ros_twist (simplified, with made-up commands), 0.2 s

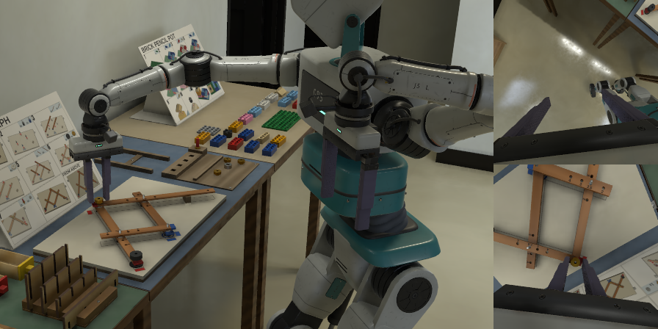R 612 -312 61, 0 0 -100, 99 14 0, 32. L 282 403 321, 0 0 -100, 0 -100 0, 128. Base. Camera 924 1537 942, -34 -86 -39, -94 35 4

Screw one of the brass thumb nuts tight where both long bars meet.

right_twist: {linear: {x: 0.001, y: 0.001, z: 0.003}, angular: {x: 0.00, y: 0.00, z: 2.03}}
right_gripper: {position: 0.000}
left_twist: {linear: {x: 0.000, y: 0.000, z: 0.000}, angular: {x: 0.00, y: 0.00, z: 0.00}}
left_gripper: {position: 0.128}
cmd_vel: {linear: {x: 0.000, y: 0.000}, angular: {z: 0.00}}
